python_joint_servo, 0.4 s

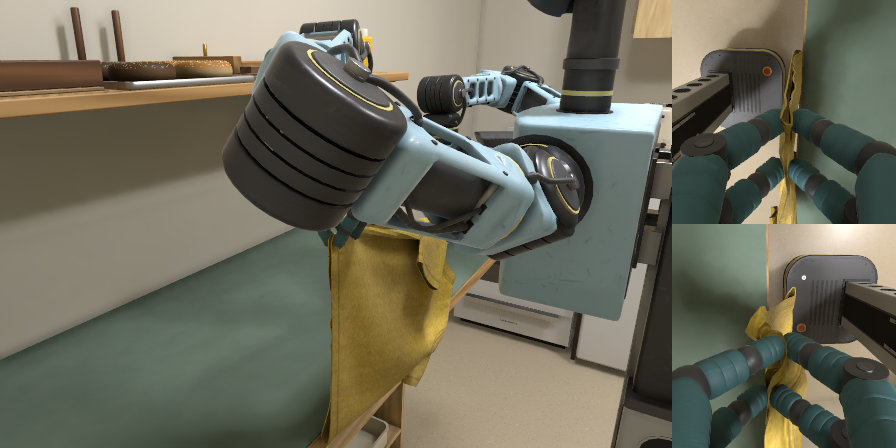R joints 111 53 -93 137 -66 90 83, 289 -135 1029, -8 0 -100, -100 -2 8, 0, tips 19 -7 127, 19 5 132, -19 -3 128, -19 -17 129. L joints 149 70 -116 136 -52 99 65, 284 228 1100, -7 0 -100, 100 1 -7, 0, tips 19 11 131, 19 -4 132, -19 -5 132, -19 10 132. Torso joints 683. Base. Camera -42 747 1315, 52 -80 -32, -84 -54 -1
right.servo_j([1.943, 0.917, -1.620, 2.394, -1.161, 1.579, 1.455])
right.gripper.move(0.000)
right.move_thumb(0.019, -0.007, 0.127)
right.move_index(0.019, 0.005, 0.132)
right.move_middle(-0.019, -0.003, 0.128)
right.move_ring(-0.019, -0.017, 0.129)
left.servo_j([2.592, 1.216, -2.030, 2.366, -0.914, 1.733, 1.127])
left.gripper.move(0.000)
left.move_thumb(0.019, 0.011, 0.131)
left.move_index(0.019, -0.004, 0.132)
left.move_middle(-0.019, -0.005, 0.132)
left.move_ring(-0.019, 0.010, 0.132)
torso.move(0.683)
base.move(0.000, 0.000, 0.000)

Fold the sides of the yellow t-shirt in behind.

right.servo_j([1.933, 0.903, -1.635, 2.344, -1.261, 1.571, 1.415])
right.move_thumb(0.019, 0.013, 0.116)
right.move_index(0.019, -0.034, 0.100)
right.move_middle(-0.019, -0.032, 0.102)
right.move_ring(-0.019, 0.017, 0.109)
left.servo_j([2.555, 1.186, -2.032, 2.320, -1.016, 1.682, 1.091])
left.move_thumb(0.019, -0.018, 0.114)
left.move_index(0.019, 0.036, 0.098)
left.move_middle(-0.019, 0.033, 0.100)
left.move_ring(-0.019, -0.030, 0.101)
